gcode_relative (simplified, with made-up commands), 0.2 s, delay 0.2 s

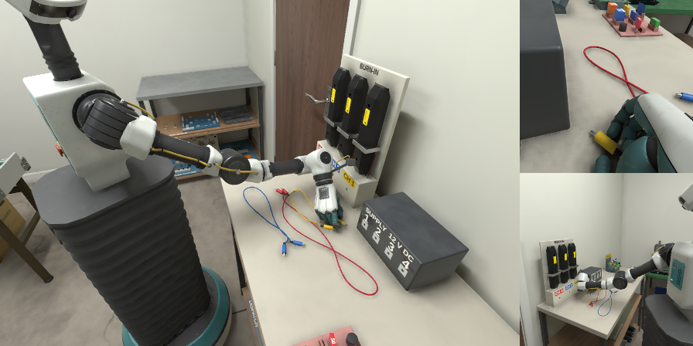R 484 -575 1, 21 -43 -88, -90 -44 0, 13, tips 18 27 106, 17 66 108, 6 44 74, -10 40 66, -21 39 60. Base. Camera -114 -837 660, 54 60 -59, 72 -69 -3

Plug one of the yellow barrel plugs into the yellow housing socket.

G91 G1 X0.0 Y0.0 Z0.0 A0.0 B0.0 C0.0 S12.4
